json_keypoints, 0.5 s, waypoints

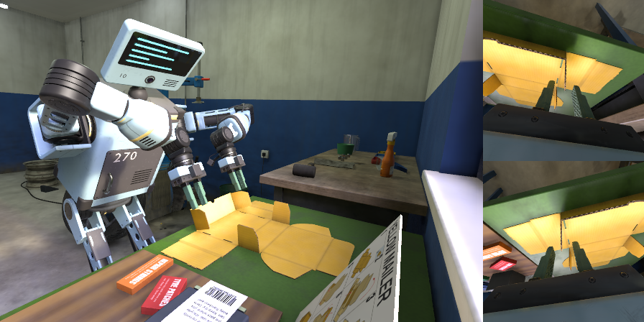R 499 -66 101, 47 3 -88, -4 100 1, 35. L 494 181 100, 47 0 -88, -3 100 -1, 34. Base. Camera 1008 -647 375, -52 84 -18, 84 54 5
{"right": {"points": [442.1, -69.3, 206.6, 499.9, -93.4, 100.6, 498.0, -38.6, 101.3]}, "left": {"points": [437.4, 180.4, 206.0, 493.1, 207.8, 99.8, 494.6, 153.6, 100.4]}, "base": [0.0, 0.0, 0.000]}

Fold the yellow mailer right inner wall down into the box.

{"right": {"points": [527.1, -147.7, 219.1, 549.4, -203.0, 98.4, 545.0, -80.9, 103.6]}, "left": {"points": [519.9, 261.3, 218.3, 538.7, 317.9, 97.9, 541.0, 196.9, 102.3]}, "base": [0.3, -0.1, 0.000]}
